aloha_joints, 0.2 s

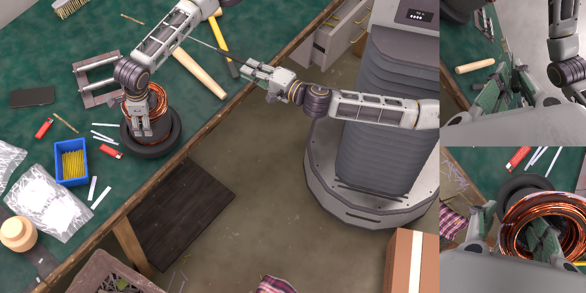R joints 27 72 -19 66 71 -91 56, 501 -741 155, 1 -1 -100, -96 -28 0, 69. L joints 45 -15 -80 73 -71 31 -157, 288 -476 225, -33 -93 -13, -4 -13 99, 12. Torso joints 385. Camera 1294 -199 1641, -45 -18 -87, -29 96 -4
[0.794, -0.258, -1.401, 1.268, -1.234, 0.534, -2.746, 0.11, 0.480, 1.253, -0.331, 1.153, 1.232, -1.594, 0.985, 0.62, 0.385]

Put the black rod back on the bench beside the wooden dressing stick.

[0.792, -0.257, -1.400, 1.269, -1.233, 0.535, -2.749, 0.00, 0.491, 1.263, -0.325, 1.164, 1.235, -1.616, 0.989, 0.62, 0.385]
